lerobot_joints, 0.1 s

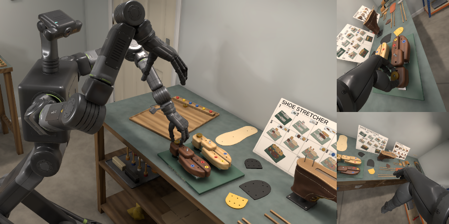R joints 128 48 -64 82 -94 115 -147, 423 -307 578, 0 0 -100, 100 0 0, 96, tips 15 -12 123, 21 106 124, 4 106 125, -13 107 122, -28 104 102. L joints 105 31 -123 99 65 -34 52, 523 78 103, 0 0 -100, -84 55 0, 23, tips 16 -28 125, 20 -69 126, 0 -62 124, -11 -42 56, -22 -41 51. Torso joints 303. Base. Camera 364 -1353 1022, 7 88 -47, 100 -5 6
{"right_j1.pos": 128.4, "right_j2.pos": 48.1, "right_j3.pos": -64.4, "right_j4.pos": 82.3, "right_j5.pos": -93.9, "right_j6.pos": 115.0, "right_j7.pos": -146.8, "right_grip.pos": 100, "right_thumb_x.pos": 15.0, "right_thumb_y.pos": -12.0, "right_thumb_z.pos": 123.1, "right_index_x.pos": 21.1, "right_index_y.pos": 105.7, "right_index_z.pos": 124.2, "right_middle_x.pos": 4.0, "right_middle_y.pos": 106.3, "right_middle_z.pos": 125.3, "right_ring_x.pos": -12.5, "right_ring_y.pos": 106.7, "right_ring_z.pos": 121.6, "right_little_x.pos": -28.1, "right_little_y.pos": 104.4, "right_little_z.pos": 102.2, "left_j1.pos": 104.8, "left_j2.pos": 31.2, "left_j3.pos": -123.4, "left_j4.pos": 99.3, "left_j5.pos": 65.2, "left_j6.pos": -33.7, "left_j7.pos": 52.3, "left_grip.pos": 24, "left_thumb_x.pos": 15.6, "left_thumb_y.pos": -27.5, "left_thumb_z.pos": 124.7, "left_index_x.pos": 19.6, "left_index_y.pos": -68.5, "left_index_z.pos": 126.0, "left_middle_x.pos": 0.0, "left_middle_y.pos": -62.3, "left_middle_z.pos": 124.3, "left_ring_x.pos": -10.6, "left_ring_y.pos": -42.5, "left_ring_z.pos": 56.1, "left_little_x.pos": -21.9, "left_little_y.pos": -41.4, "left_little_z.pos": 51.0, "t1.pos": 303.5, "forward.pos": 0.0, "left.pos": 0.0, "turn_left.pos": 0.0}

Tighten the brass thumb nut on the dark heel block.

{"right_j1.pos": 128.4, "right_j2.pos": 48.1, "right_j3.pos": -64.4, "right_j4.pos": 82.3, "right_j5.pos": -93.9, "right_j6.pos": 115.0, "right_j7.pos": -146.8, "right_grip.pos": 100, "right_thumb_x.pos": 14.9, "right_thumb_y.pos": -12.0, "right_thumb_z.pos": 123.1, "right_index_x.pos": 21.1, "right_index_y.pos": 105.6, "right_index_z.pos": 124.3, "right_middle_x.pos": 3.9, "right_middle_y.pos": 106.3, "right_middle_z.pos": 125.3, "right_ring_x.pos": -12.6, "right_ring_y.pos": 106.7, "right_ring_z.pos": 121.6, "right_little_x.pos": -28.2, "right_little_y.pos": 104.3, "right_little_z.pos": 102.2, "left_j1.pos": 104.8, "left_j2.pos": 31.2, "left_j3.pos": -123.4, "left_j4.pos": 99.2, "left_j5.pos": 65.3, "left_j6.pos": -33.6, "left_j7.pos": 52.1, "left_grip.pos": 28, "left_thumb_x.pos": 14.1, "left_thumb_y.pos": -24.0, "left_thumb_z.pos": 123.7, "left_index_x.pos": 19.1, "left_index_y.pos": -72.5, "left_index_z.pos": 125.5, "left_middle_x.pos": -1.0, "left_middle_y.pos": -67.2, "left_middle_z.pos": 124.3, "left_ring_x.pos": -10.3, "left_ring_y.pos": -42.4, "left_ring_z.pos": 56.1, "left_little_x.pos": -21.5, "left_little_y.pos": -41.3, "left_little_z.pos": 51.0, "t1.pos": 303.5, "forward.pos": 0.0, "left.pos": 0.0, "turn_left.pos": 0.0}
